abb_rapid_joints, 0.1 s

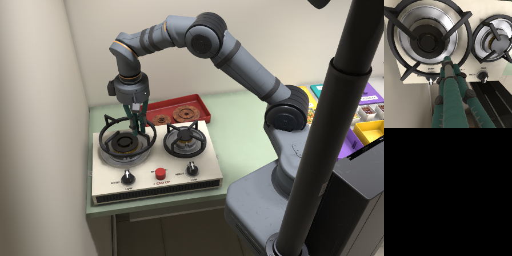R joints 23 -62 45 73 -21 74 -4, 550 223 177, -1 -2 -100, 39 -92 1, 15. Torso joints 795. Base. Camera -287 565 987, 62 -41 -67, -54 -84 1
MoveAbsJ [22.9,-62.5,44.9,73.0,-21.1,74.1,-3.7], vmax, fine, tool0;
g_MoveTo 14.7;
Set_torso [794.6];
Set_base [0.0,0.0,0.0];

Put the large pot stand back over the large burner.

MoveAbsJ [23.1,-63.8,47.6,73.1,-19.5,69.5,-1.1], vmax, fine, tool0;
g_MoveTo 0.0;
Set_base [-0.1,-0.1,0.0];
